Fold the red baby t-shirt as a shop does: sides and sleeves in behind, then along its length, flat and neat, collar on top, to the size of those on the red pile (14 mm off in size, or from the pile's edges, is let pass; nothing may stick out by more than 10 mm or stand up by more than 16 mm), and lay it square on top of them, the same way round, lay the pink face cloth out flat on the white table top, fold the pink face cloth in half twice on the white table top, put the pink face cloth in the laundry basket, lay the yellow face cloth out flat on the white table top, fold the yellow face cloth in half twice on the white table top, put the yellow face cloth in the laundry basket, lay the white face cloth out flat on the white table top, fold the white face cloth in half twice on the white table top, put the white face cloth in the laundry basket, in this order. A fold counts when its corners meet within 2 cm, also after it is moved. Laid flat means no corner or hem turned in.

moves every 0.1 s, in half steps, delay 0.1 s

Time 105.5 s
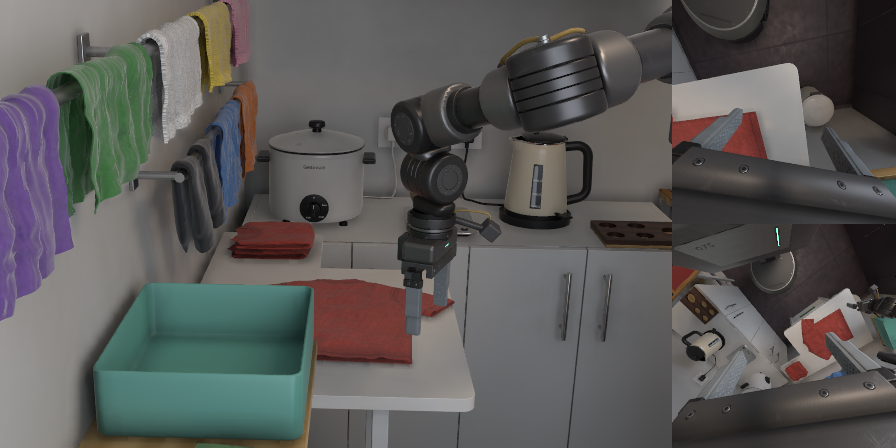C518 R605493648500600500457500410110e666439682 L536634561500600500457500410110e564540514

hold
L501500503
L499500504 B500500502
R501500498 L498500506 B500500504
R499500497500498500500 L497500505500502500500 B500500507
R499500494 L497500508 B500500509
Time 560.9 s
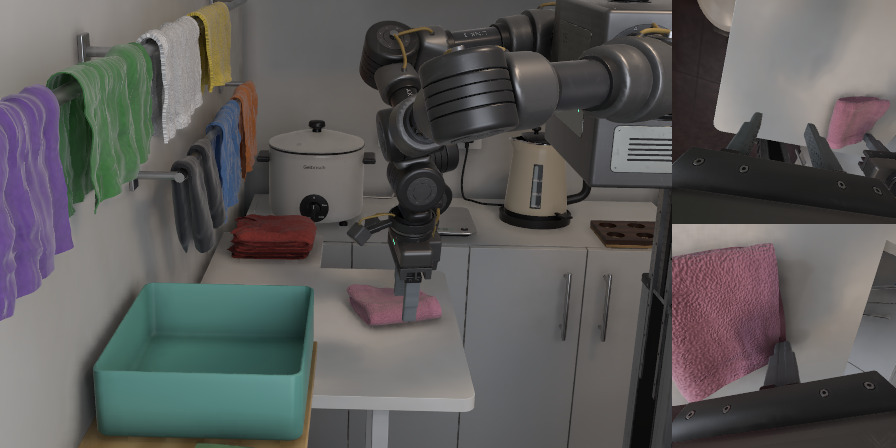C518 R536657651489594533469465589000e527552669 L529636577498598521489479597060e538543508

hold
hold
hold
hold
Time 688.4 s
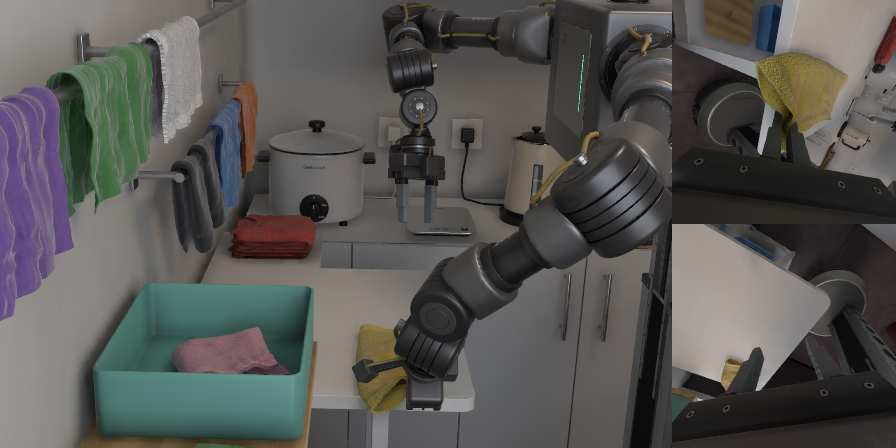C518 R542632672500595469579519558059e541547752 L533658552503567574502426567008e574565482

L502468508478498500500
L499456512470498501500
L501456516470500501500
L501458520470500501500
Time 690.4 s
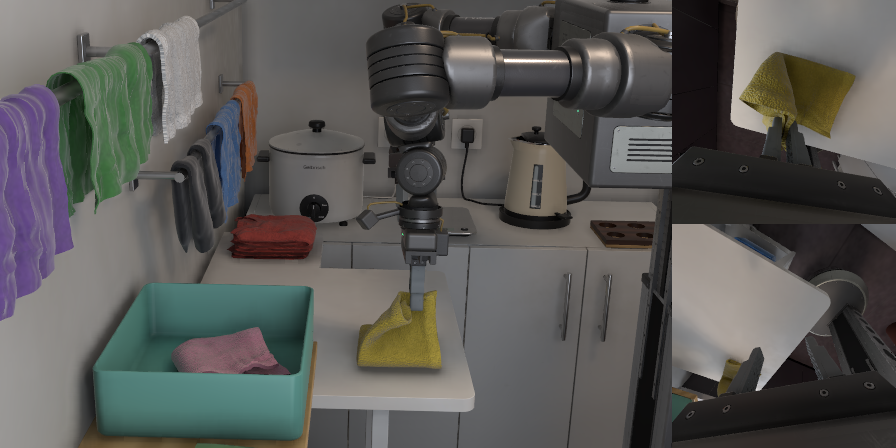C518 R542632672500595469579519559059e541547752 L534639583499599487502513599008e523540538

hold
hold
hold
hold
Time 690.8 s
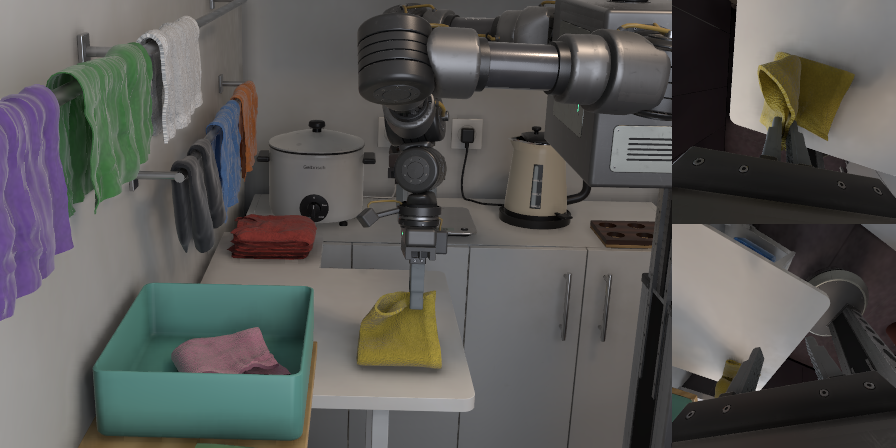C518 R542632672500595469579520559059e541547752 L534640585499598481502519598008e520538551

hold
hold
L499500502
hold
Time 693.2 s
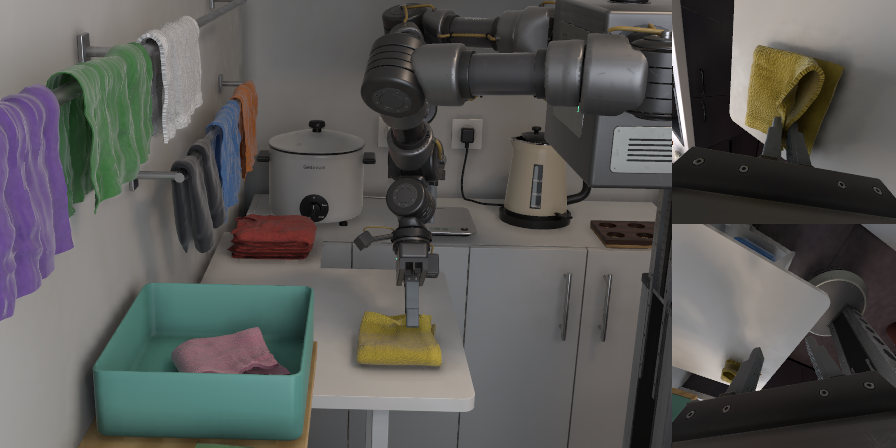C518 R542632673500595469579520558059e541547752 L534653596499582442503558582008e525550599

hold
hold
hold
L501502503
L502506504
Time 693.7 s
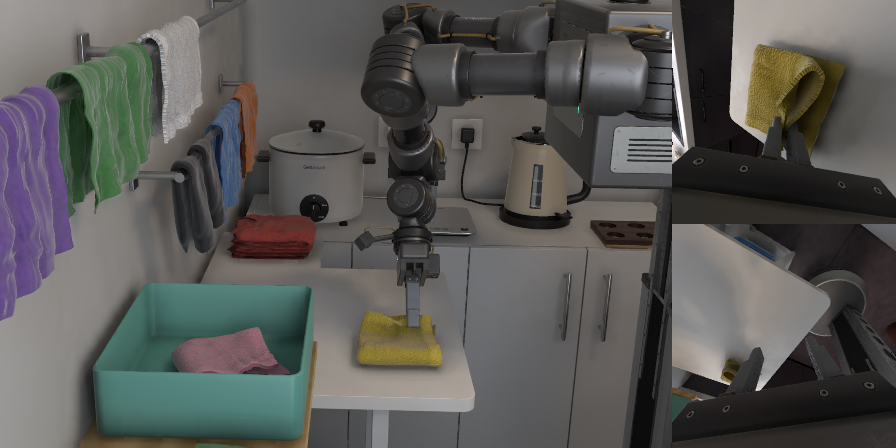C518 R542632672500595469579519558059e541547752 L534653595499582442503558582008e525550599

L503510507
L503508507501502503505
L502504504
L502498497500500500512
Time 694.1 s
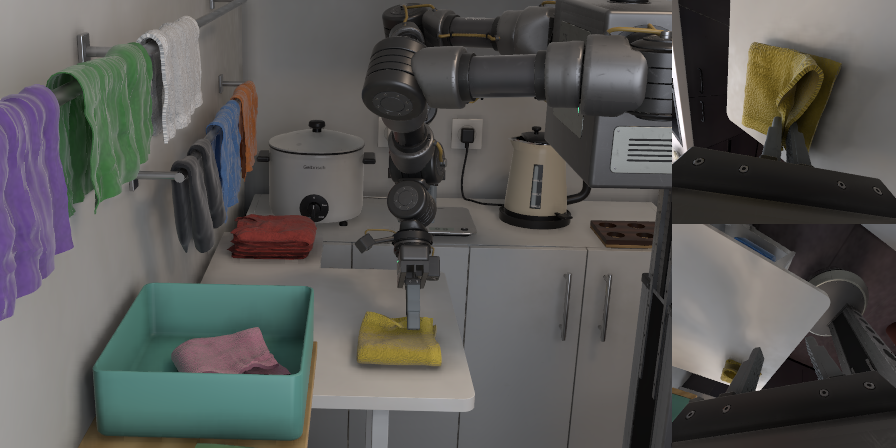C518 R542632672500595469579519558059e541547752 L535655596499582443503558582008e525551600

L502496494
L500496493500500500500
hold
R500500500 L500498500
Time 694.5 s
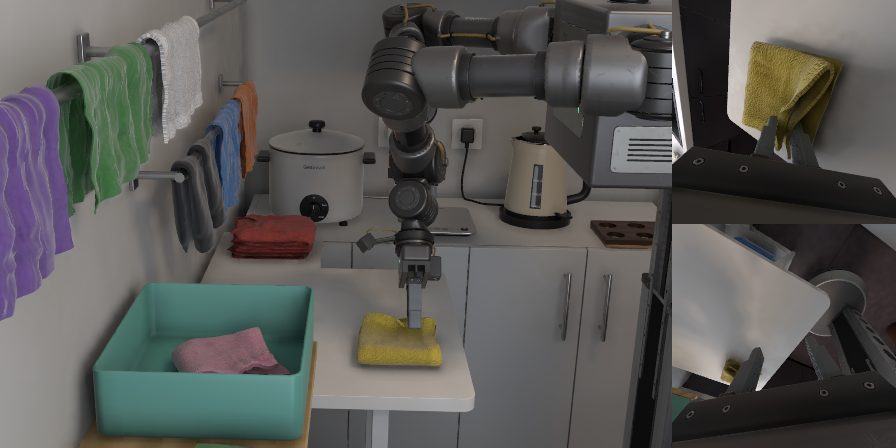C518 R542632672500595469579519558059e541547752 L535654596498582443503557582020e525551599

L499498512504500501500
L500500524507500500500
L501500530510500500500
L502502533510500500500
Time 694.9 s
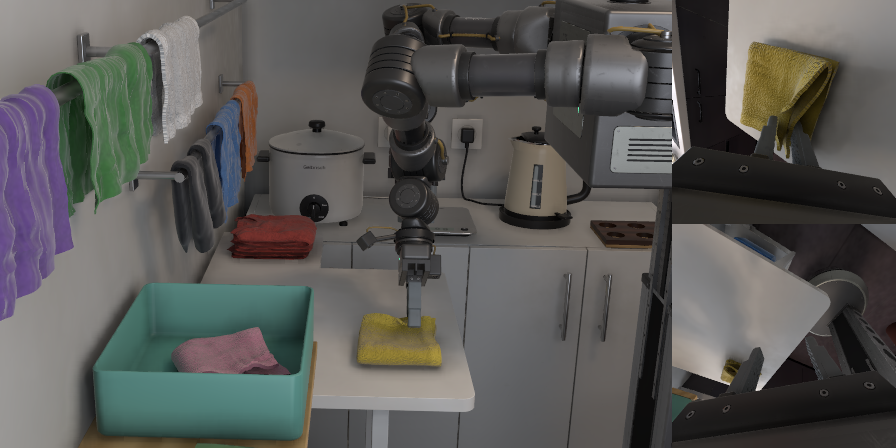C518 R542632672500595469579520559059e541547752 L535654598498583445503556583020e525550599

L500500534514500500500
L501500537517500500500
L501498537518500498500
L502496536518500498500
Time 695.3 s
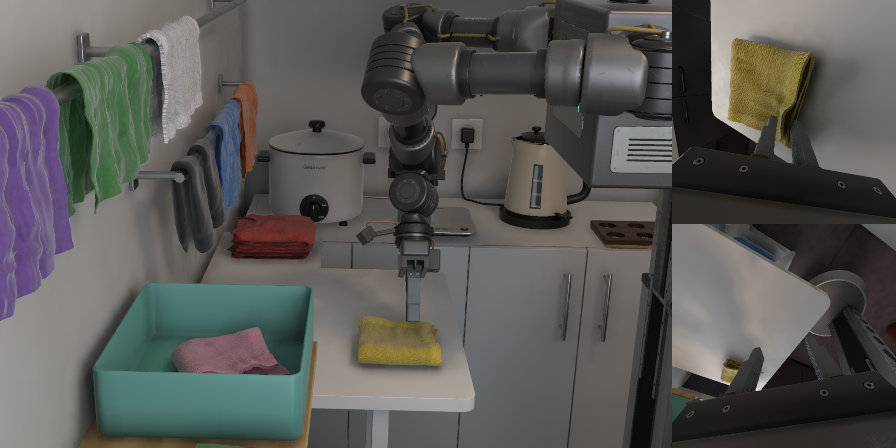C518 R542632672500595469579520558059e541547752 L535654604498588452503548588020e525549598

L502480526523500499500
L501462516527500499500
L498450506532500500500
L501452503530500499500
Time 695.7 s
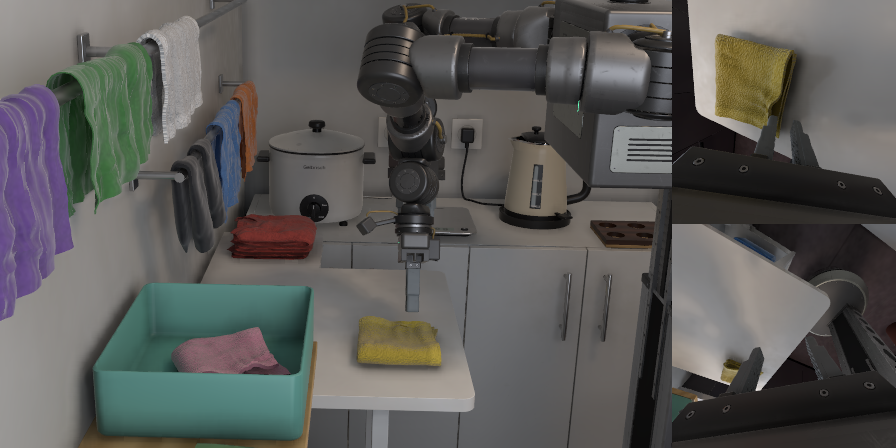C518 R542632673500595469579520558059e541547752 L535651610499594465503535594020e523544592

L502468501520500499500
L501486503508500498500
hold
hold
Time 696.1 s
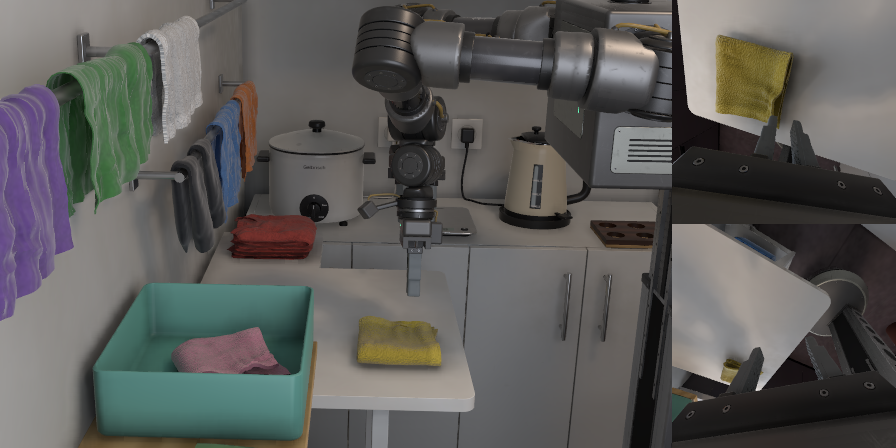C518 R542632672500595469579519559059e541547752 L535644610499598479503521598020e520538581

hold
hold
hold
L501500498
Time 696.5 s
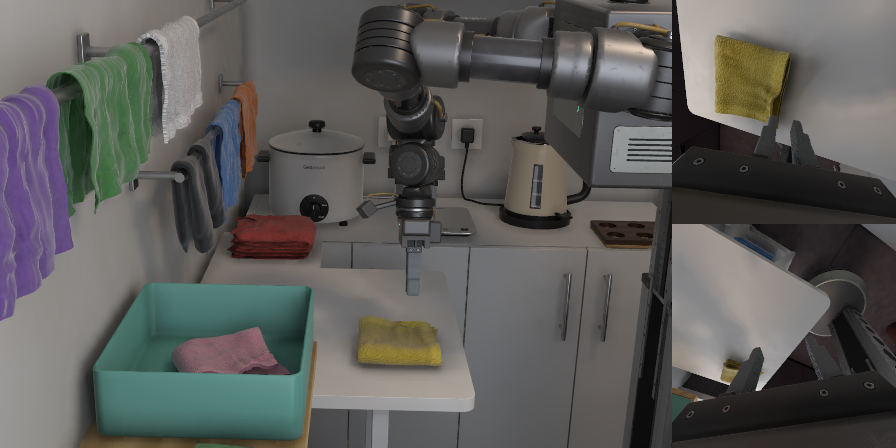C518 R542632672500595469579520558059e541547752 L535644611499598479503521598020e520538581

hold
hold
hold
hold
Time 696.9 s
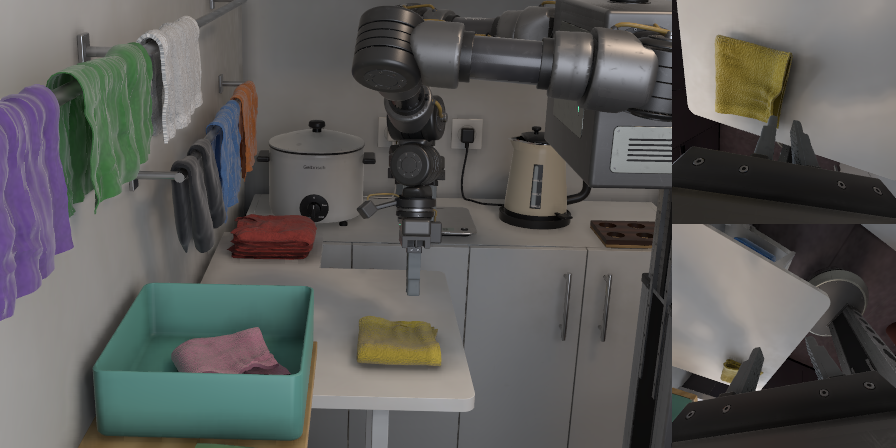C518 R542632673500595469579520558059e541547752 L535644611499598479503521598020e520538581

hold
hold
hold
L507500500500500500517
L516502499500500500533
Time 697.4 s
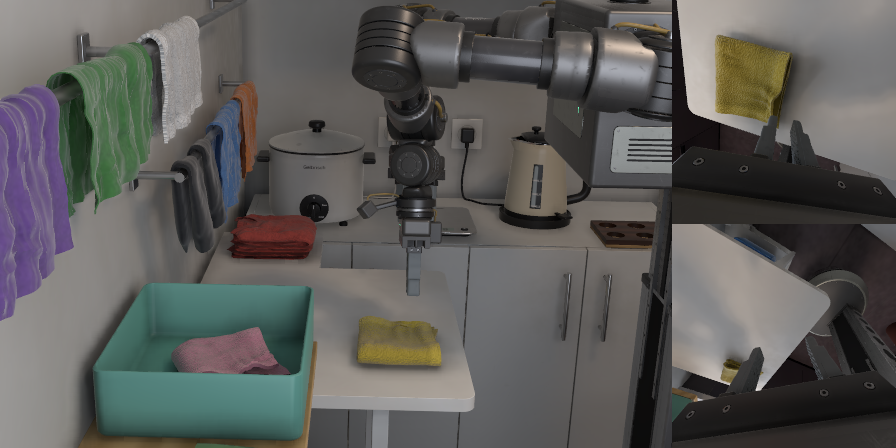C518 R542632672500595469579519558059e541547752 L535644611499598479503521598020e520538581

L523502499
L523504499500498500537
L523504499
L518504498e502500508
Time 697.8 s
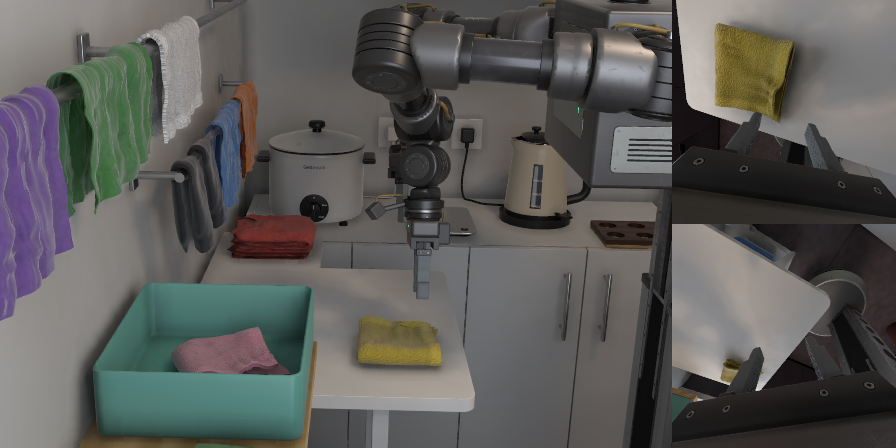C518 R542632672500595469579519558059e541547752 L539645610499598479503521598068e520539581

L513502499
L506500499
hold
hold
